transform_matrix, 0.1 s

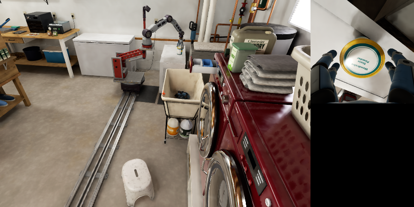R 845 369 742, 0 0 -100, 56 -83 0, 123, tips 19 -69 147, 18 69 146, -18 69 147, -18 -70 147. Base. Camera 785 -2913 1785, -10 81 -58, 99 12 1
matrix: 0.830 0.558 0.000 0.845 0.558 -0.830 -0.005 0.369 -0.002 0.004 -1.000 0.742; gripper: 0.123; thumb: 0.019 -0.069 0.147; index: 0.018 0.069 0.146; middle: -0.018 0.069 0.147; ring: -0.018 -0.070 0.147
base: 0.000 0.000 0.000

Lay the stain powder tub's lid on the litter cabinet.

gripper: 0.108; thumb: 0.019 -0.061 0.147; index: 0.018 0.061 0.147; middle: -0.018 0.060 0.147; ring: -0.018 -0.062 0.147
